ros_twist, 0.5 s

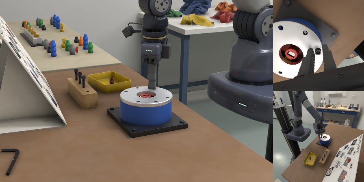R 402 -35 948, 0 -1 -100, -72 -70 1, 19. Base. Camera 1043 947 1329, -48 -81 -33, -86 51 0

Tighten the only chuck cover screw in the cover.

twist: {linear: {x: 0.000, y: 0.000, z: 0.000}, angular: {x: 0.02, y: 0.00, z: 2.08}}
gripper: {position: 0.019}
cmd_vel: {linear: {x: 0.000, y: 0.000}, angular: {z: 0.000}}
